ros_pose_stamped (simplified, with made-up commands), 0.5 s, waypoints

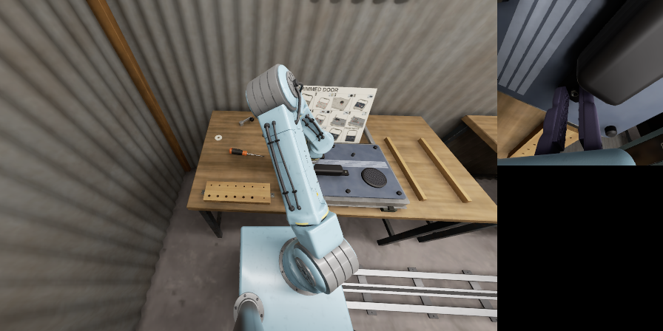R 439 -77 95, 0 0 -100, -65 -76 0, 13. Base. Head 0 55. Camera 12 185 740, 57 0 -82, 0 -100 0
pose: {position: {x: 0.4395, y: -0.0767, z: 0.0946}, orientation: {x: 0.937, y: -0.348, z: -0.002, w: 0.002}}
gripper: {position: 0.0126}
base: {forward: 0.0000, left: 0.0000, turn_left: 0.000}
head: {pan: 0.000, tilt: 0.961}

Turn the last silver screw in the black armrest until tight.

pose: {position: {x: 0.4458, y: -0.0763, z: 0.1014}, orientation: {x: 0.983, y: 0.182, z: -0.001, w: 0.003}}
gripper: {position: 0.0130}
